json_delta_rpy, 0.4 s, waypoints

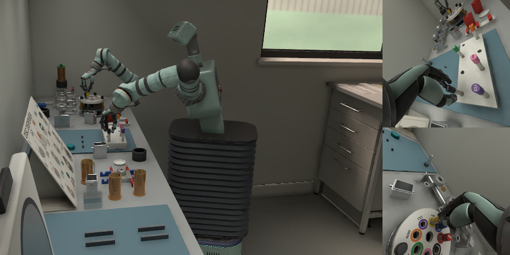R 660 -40 141, 0 1 -100, 77 64 1, 0, tips 13 33 104, 18 41 104, 4 44 104. L 427 397 92, 0 0 -100, -87 50 0, 25, tips 13 -21 104, 21 -58 105, 5 -58 105. Base. Camera -25 2100 713, 5 -95 -32, -99 -8 6

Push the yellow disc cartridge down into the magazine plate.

{"right": {"position": {"x": 0.6, "y": -1.9, "z": -16.4}, "rotation": {"roll": -0.3, "pitch": 0.2, "yaw": 0.0}, "thumb": {"thumb_x": 0.4, "thumb_y": 1.5, "thumb_z": 0.3}, "index": {"index_x": -1.5, "index_y": 9.6, "index_z": 1.4}, "middle": {"middle_x": 0.0, "middle_y": 0.6, "middle_z": -0.6}}, "left": {"position": {"x": 0.9, "y": -0.1, "z": 0.5}, "thumb": {"thumb_x": 0.1, "thumb_y": 0.2, "thumb_z": 0.0}, "index": {"index_x": 0.0, "index_y": 0.6, "index_z": 0.0}, "middle": {"middle_x": 0.0, "middle_y": -0.1, "middle_z": 0.0}}, "base": {"forward": 0.1, "left": 0.0, "turn_left": 0.0}}
